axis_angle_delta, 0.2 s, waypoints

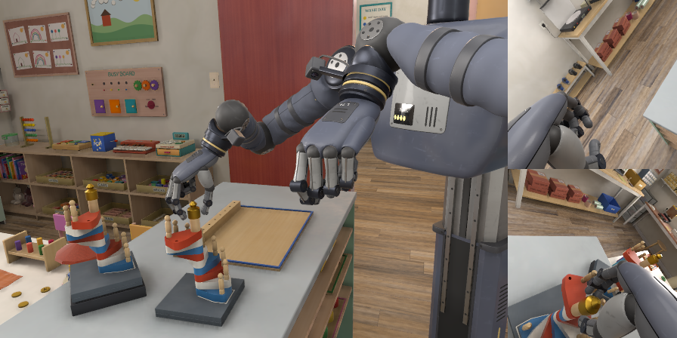R 479 -287 228, 0 -1 -100, 97 -26 0, 32, tips 15 24 124, 24 70 125, 6 70 125, -10 42 58, -22 39 53. L 453 115 353, 0 0 -100, -98 -18 0, 9, tips 18 -30 106, 18 -64 107, 7 -44 74, -10 -40 66, -22 -39 59. Base. Camera 782 494 541, -49 -83 -26, -85 52 -5

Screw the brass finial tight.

right position: -0.1 -0.1 0.0; rotation: 0.02 0.01 1.00 25.5; gripper: 3.2; thumb: 0.0 0.0 0.0; index: 0.0 0.0 0.0; middle: 0.1 0.1 0.0; ring: 0.0 0.0 0.2; little: 0.1 0.0 0.6
left position: 0.0 0.0 0.0; rotation: -0.58 -0.31 -0.75 0.3; gripper: 1.0; thumb: 0.0 0.0 0.0; index: 0.0 -0.1 0.0; middle: 0.0 0.0 0.0; ring: 0.0 0.0 0.0; little: 0.0 -0.1 0.0
base: 0.0 0.0 0.0
